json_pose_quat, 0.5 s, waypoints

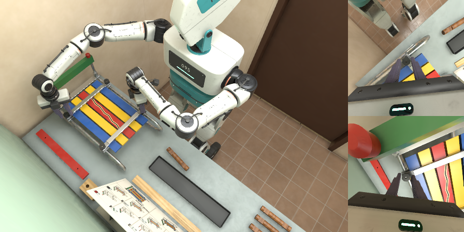R 612 -366 149, 0 0 -100, -88 48 0, 36. L 332 -118 149, 0 0 -100, 50 87 0, 36. Base. Camera 711 422 1255, -36 -31 -88, -67 74 2
{"right": {"position": [0.612, -0.366, 0.149], "rotation": [0.001, -0.511, 0.859, 0.002], "gripper": 0.036}, "left": {"position": [0.332, -0.118, 0.149], "rotation": [0.001, -0.257, -0.966, -0.001], "gripper": 0.036}, "base": [0.000, 0.000, 0.000]}

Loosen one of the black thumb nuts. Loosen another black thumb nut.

{"right": {"position": [0.613, -0.366, 0.148], "rotation": [0.000, -0.264, 0.964, 0.001], "gripper": 0.020}, "left": {"position": [0.333, -0.118, 0.149], "rotation": [0.000, -0.505, -0.863, 0.001], "gripper": 0.020}}
